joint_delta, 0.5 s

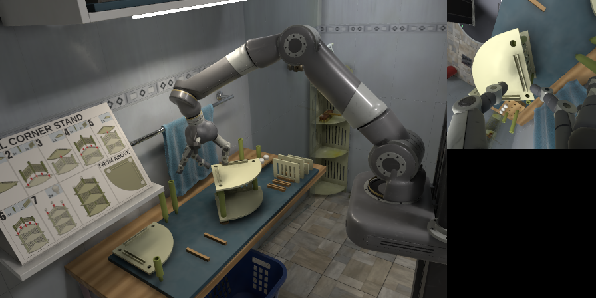R joints 11 38 14 81 -47 87 -31, 647 -83 223, -16 -21 -96, 95 23 -21, 45, tips 0 -40 177, 30 125 157, 0 28 178, -30 124 157. Torso joints 711. Base. Camera 100 949 802, 40 -82 -42, -91 -40 -9

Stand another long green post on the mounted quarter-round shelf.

R505478548549458397419480t500514498i500497503m500489496r500496503 B500500500
